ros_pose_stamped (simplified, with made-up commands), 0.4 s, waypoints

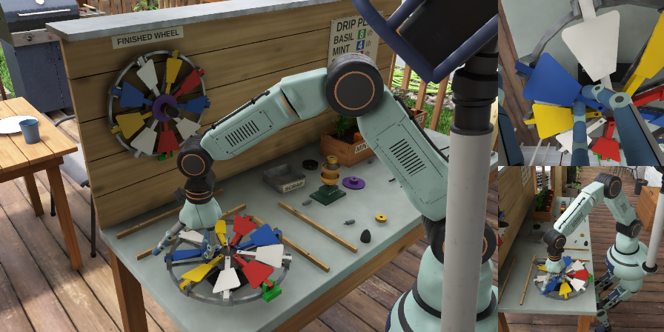R 455 234 928, -1 2 -100, -70 -72 -1, 72, tips 0 -108 131, 10 4 147, -12 4 147. Base. Camera -96 822 1607, 50 -71 -49, -82 -58 0
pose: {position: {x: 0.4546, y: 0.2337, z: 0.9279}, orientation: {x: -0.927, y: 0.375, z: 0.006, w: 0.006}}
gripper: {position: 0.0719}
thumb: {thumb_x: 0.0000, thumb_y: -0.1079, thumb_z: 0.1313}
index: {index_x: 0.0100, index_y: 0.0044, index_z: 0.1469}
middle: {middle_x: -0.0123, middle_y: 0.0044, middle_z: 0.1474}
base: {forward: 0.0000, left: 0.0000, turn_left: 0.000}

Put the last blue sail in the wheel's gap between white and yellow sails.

pose: {position: {x: 0.4546, y: 0.2339, z: 0.9234}, orientation: {x: -0.927, y: 0.375, z: 0.005, w: 0.006}}
gripper: {position: 0.0574}
thumb: {thumb_x: 0.0000, thumb_y: -0.1072, thumb_z: 0.1313}
index: {index_x: -0.0081, index_y: 0.0025, index_z: 0.1375}
middle: {middle_x: 0.0060, middle_y: 0.0032, middle_z: 0.1387}
base: {forward: -0.0002, left: -0.0001, turn_left: 0.000}
